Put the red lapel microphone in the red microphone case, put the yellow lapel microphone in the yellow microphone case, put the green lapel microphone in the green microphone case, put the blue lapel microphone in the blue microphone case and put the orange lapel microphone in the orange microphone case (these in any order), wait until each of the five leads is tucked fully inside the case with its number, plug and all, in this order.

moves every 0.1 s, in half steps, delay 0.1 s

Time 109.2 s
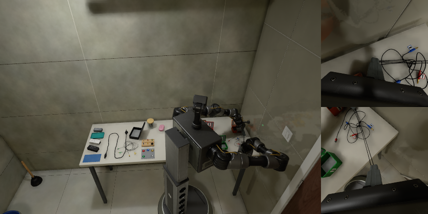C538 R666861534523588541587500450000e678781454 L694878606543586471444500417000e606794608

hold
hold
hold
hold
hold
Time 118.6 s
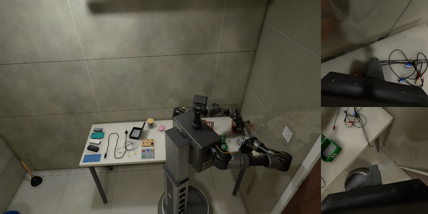C538 R658855519520592534586500448000e679774449 L694878606543586471444500417000e606794608

hold
hold
hold
hold
hold
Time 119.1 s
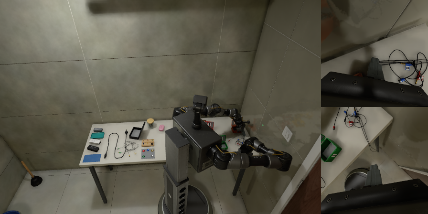C538 R658855519520592534586500448000e679774449 L694878606543586471444500417000e606794608

hold
hold
hold
hold
hold
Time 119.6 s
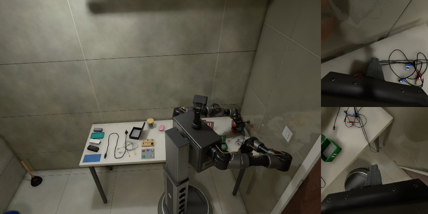C538 R658855519520592534586500448000e679774449 L694878606543586471444500417000e606794608

hold
hold
hold
hold
hold
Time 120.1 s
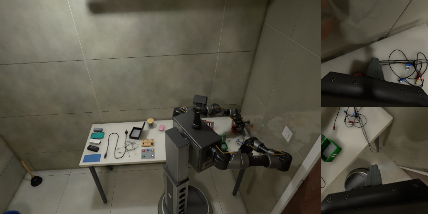C538 R658855519520592534586500448000e679774449 L694878606543586471444500417000e606794608

hold
hold
hold
hold
hold
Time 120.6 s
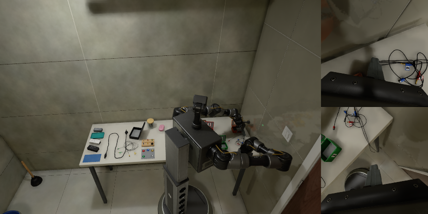C538 R658855519520592534586500448000e679774449 L694878606543586471444500417000e606794608

hold
hold
hold
hold
hold
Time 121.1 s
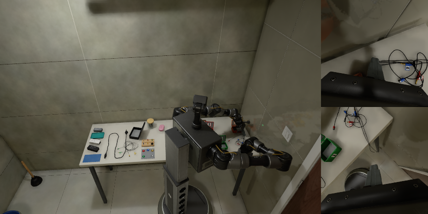C538 R658855519520592534586500448000e679774449 L694878606543586471444500417000e606794608

hold
hold
hold
hold
hold
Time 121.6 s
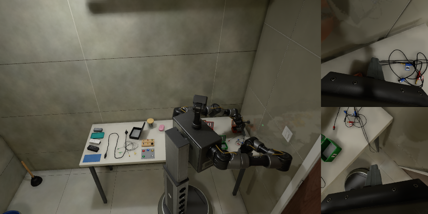C538 R658855519520592534586500448000e679774449 L694878606543586471444500417000e606794608

hold
hold
hold
hold
hold
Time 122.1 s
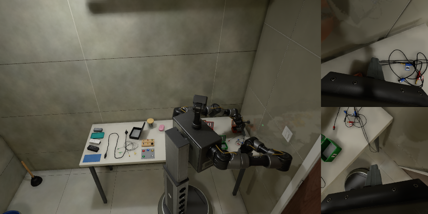C538 R658855519520592534586500448000e679774449 L694878606543586471444500417000e606794608

hold
hold
hold
hold
hold
hold
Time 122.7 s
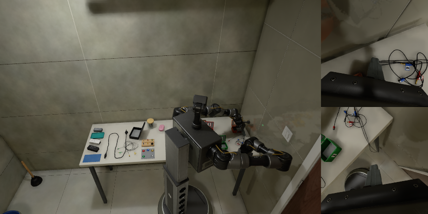C538 R658855519520592534586500448000e679774449 L694878606543586471444500417000e606794608

hold
hold
hold
hold
hold
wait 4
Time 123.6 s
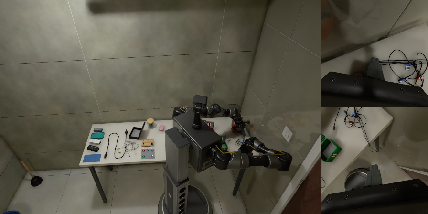C538 R658855519520592534586500448000e679774449 L694878606543586471444500417000e606794608

hold
hold
hold
hold
hold
hold
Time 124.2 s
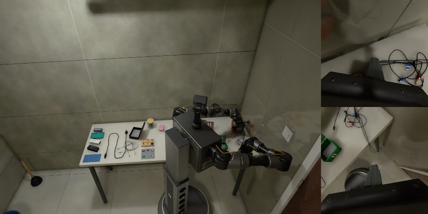C538 R658855519520592534586500448000e679774449 L694878606543586471444500417000e606794608

hold
hold
hold
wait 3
R507494518500502500540
R516490539500502500540
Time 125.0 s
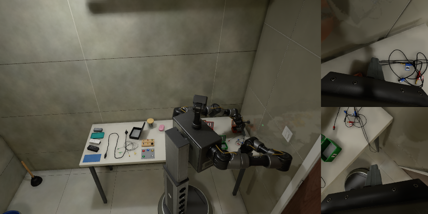C538 R658855520520592534586500448000e679774450 L694878606543586471444500417000e606794608

R525486563500500500540
R532482579502500498540
R537486590502500498535
R541492596
R539504592
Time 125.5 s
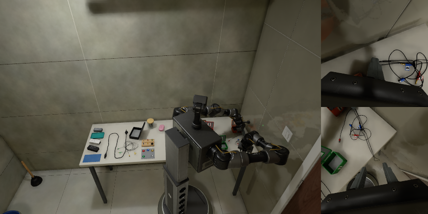C538 R666852539521592534585500448060e678772465 L694878606543586471444500417000e606794608

R534512584
R532518577e487512559
R534524572e487514555
R532532571502498498500e485520553
R531538569
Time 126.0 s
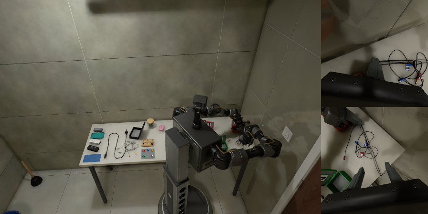C538 R675856560520592534585500448060e675776481 L694878606543586471444500417000e606794608

R531538567502498498500
R529536565500498500500
R525530553500498500500
R518522539
R509512520
